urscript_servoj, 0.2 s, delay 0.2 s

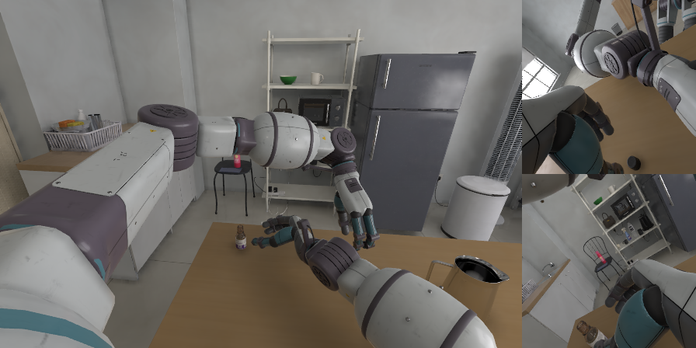R joints 97 -5 -88 82 -134 20 -82, 584 541 81, -43 81 -39, 89 47 -1, 55, tips 22 20 153, 30 96 154, 6 96 154. L joints -48 124 68 78 -39 80 75, 746 359 105, 9 -10 -99, 41 91 -6, 47, tips 22 -24 153, 30 -92 155, 6 -92 154. Torso joints 395. Camera 207 73 531, 57 72 -40, 79 -62 0
servoj([1.6972, -0.0791, -1.5360, 1.4288, -2.3307, 0.3552, -1.4370]) # right
rq_move(137) # right
set_thumb([0.022, 0.020, 0.153]) # right
set_index([0.030, 0.096, 0.154]) # right
set_middle([0.006, 0.096, 0.154]) # right
servoj([-0.8318, 2.1589, 1.1893, 1.3603, -0.6891, 1.3911, 1.3109]) # left
rq_move(154) # left
set_thumb([0.022, -0.024, 0.153]) # left
set_index([0.030, -0.092, 0.155]) # left
set_middle([0.006, -0.092, 0.154]) # left
set_torso([0.395])

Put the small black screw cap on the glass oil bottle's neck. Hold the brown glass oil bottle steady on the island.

servoj([1.7291, -0.1276, -1.6041, 1.3577, -2.2841, 0.2732, -1.4481]) # right
rq_move(136) # right
servoj([-0.8433, 2.2435, 1.1538, 1.2985, -0.7395, 1.4956, 1.3066]) # left
set_index([0.030, -0.091, 0.155]) # left
set_torso([0.394])
